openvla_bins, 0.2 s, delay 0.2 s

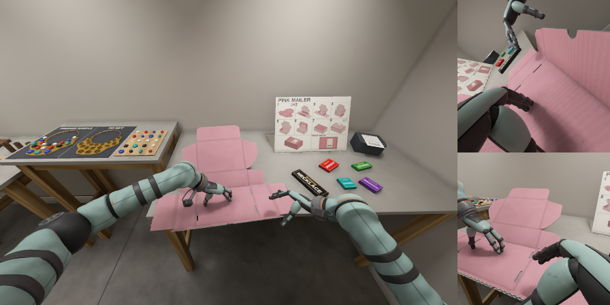R 162 190 511, -69 61 38, -14 -63 77, 81, tips 13 -10 103, 17 85 106, 3 89 105. L -43 196 607, 3 78 63, -97 18 -17, 81, tips 13 10 102, 18 -89 104, 3 -89 106. Base. Camera 544, 0 -78 -62

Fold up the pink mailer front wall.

120 114 149 128 128 128 255 128 128 128 128 128 128 128 128 128 128 128 128 128 128 128 228 128 128 128 128 128 128 128 128 128 128 128 128
